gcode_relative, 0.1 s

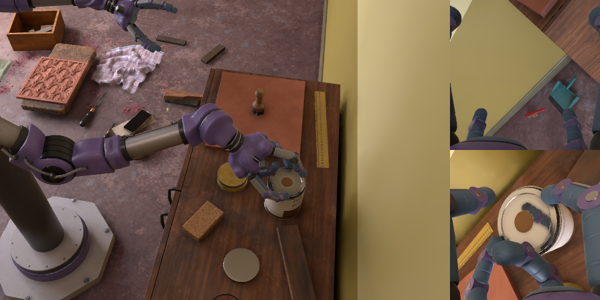R 849 -433 924, 66 -31 -69, -62 28 -73, 19, tips 0 -64 179, 53 -13 180, 0 -25 114, -49 -12 179. L 633 317 903, 82 -47 -32, -51 -86 -6, 195, tips 0 110 179, 110 0 179, 0 -110 179, -110 0 179. Camera 521 -1077 1960, 15 59 -79, 97 -23 1

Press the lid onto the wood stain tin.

T1 G91 G1 X1.6 Y-0.8 Z8.8 A0.0 B0.0 C0.0 S19.3
